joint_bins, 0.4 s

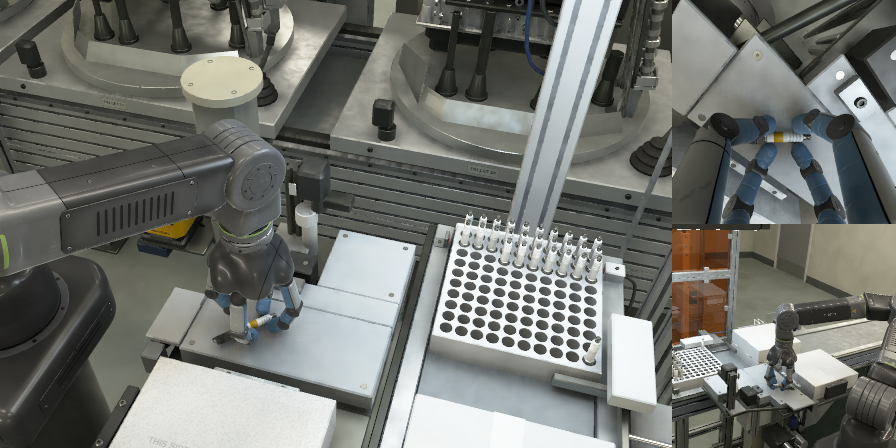R joints -21 -55 -80 127 124 -77 -124, 71 -348 888, 0 0 -100, 2 -100 0, 27, tips 0 -22 147, 22 0 147, 0 22 147, -21 0 146. Camera -413 -591 1568, 69 20 -69, 28 -96 1

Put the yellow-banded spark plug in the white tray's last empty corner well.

128 128 128 128 128 128 128 27 128 133 128 123 128 128 128 124 128 132 128 129
